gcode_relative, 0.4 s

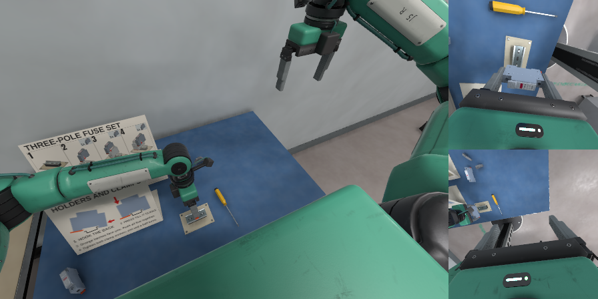R 437 -380 489, 0 0 -100, 0 -100 0, 110. L 395 -30 133, -22 0 -98, -98 -3 22, 78. Base. Camera 126 -34 724, 58 -25 -77, -40 -92 0

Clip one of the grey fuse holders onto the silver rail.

T1 G91 G1 X-0.3 Y0.5 Z0.2
T2 G91 G1 X0.8 Y-0.6 Z-4.7 A0.1 B0.3 C-0.1 S67.8
